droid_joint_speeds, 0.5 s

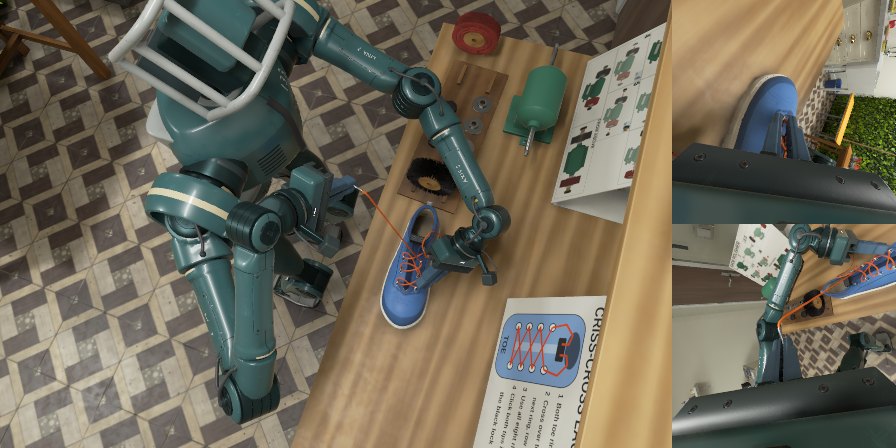R joints 76 52 -22 140 -75 85 104, 300 -104 432, 38 70 -61, -5 -64 -77, 2. L joints 74 -6 -91 40 -50 74 -24, 467 -147 95, -44 -61 -66, -66 -28 70, 8. Torso joints 408. Base. Camera 471 -415 1252, -19 28 -94, 94 32 -10

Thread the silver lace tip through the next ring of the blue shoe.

[0.00, 0.00, 0.00, 0.00, 0.00, 0.00, 0.00, 1.00, 0.00, -0.02, 0.00, -0.03, 0.00, 0.02, -0.02, 1.00, 0.000, 0.000, 0.000, 0.000]
